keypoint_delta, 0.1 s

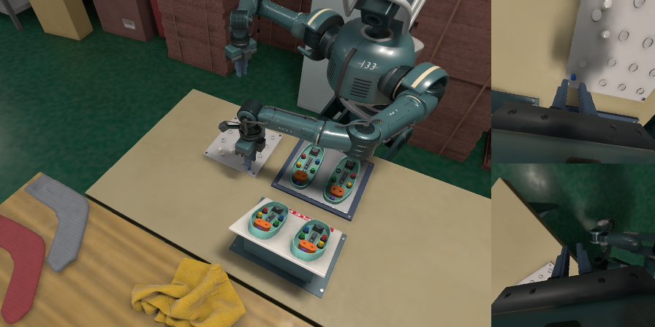R -22 780 1096, 1 100 0, 80 -1 61, 15. L 8 841 701, 0 100 0, 49 0 87, 20. Base. Camera 897, -1 77 63, 100 1 0

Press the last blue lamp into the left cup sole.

R500500500 L500500500 B500500500
